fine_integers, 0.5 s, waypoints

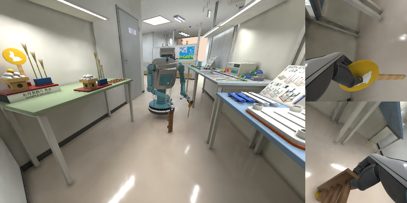R 532 -47 335, 2 -6 -100, 97 26 0, 7, tips 14 32 124, 22 53 125, 5 55 125. L 338 381 337, -22 43 -88, -87 -49 -2, 4, tips 15 -35 124, 21 -53 126, 4 -54 125. Base. Camera 1763 -679 1036, -89 26 -37, 29 96 -1
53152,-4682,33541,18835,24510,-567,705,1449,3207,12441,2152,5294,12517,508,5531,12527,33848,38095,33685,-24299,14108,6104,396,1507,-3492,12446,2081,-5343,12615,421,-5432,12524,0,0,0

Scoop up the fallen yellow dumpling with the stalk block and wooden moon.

53153,-4672,33629,18837,24512,-585,0,1636,5053,11837,2034,4194,12035,510,4950,12245,33847,38093,33700,-24301,14108,6105,0,1535,-4995,11948,2007,-4330,12226,402,-4902,12291,-3347,-1262,18
